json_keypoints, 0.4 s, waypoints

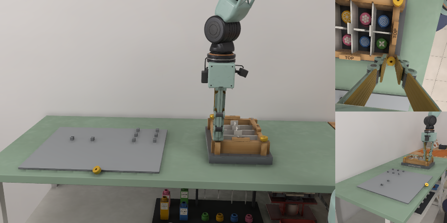R 542 -52 104, 0 0 -100, -59 81 0, 24. Base. Camera -93 950 530, 62 -73 -29, -76 -65 0
{"arm": {"points": [542.1, -51.8, 224.4, 554.8, -69.6, 104.3, 528.8, -33.6, 104.4]}, "base": [0.0, 0.0, 0.000]}

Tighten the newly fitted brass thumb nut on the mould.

{"arm": {"points": [543.3, -51.4, 224.4, 542.8, -61.5, 104.4, 543.3, -41.5, 104.4]}}
